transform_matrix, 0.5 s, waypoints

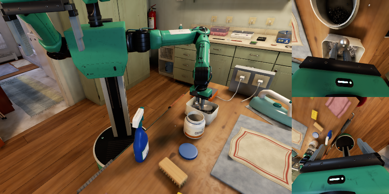R 668 20 600, 0 0 -100, 0 -100 0, 110. L 348 554 117, 2 9 -100, -77 -64 -7, 17. Camera 1055 203 699, -83 4 -56, 9 99 -6
right matrix: 1.000 0.000 -0.002 0.668 0.000 -1.000 -0.002 0.020 -0.002 0.002 -1.000 0.600; gripper: 0.110
left matrix: 0.639 -0.769 0.018 0.348 -0.767 -0.635 0.094 0.554 -0.061 -0.074 -0.995 0.117; gripper: 0.017

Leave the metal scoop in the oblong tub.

right matrix: 1.000 0.000 -0.001 0.668 0.000 -1.000 -0.001 0.019 -0.001 0.001 -1.000 0.601
left matrix: 0.640 -0.768 0.012 0.348 -0.765 -0.636 0.099 0.554 -0.069 -0.073 -0.995 0.115; gripper: 0.000
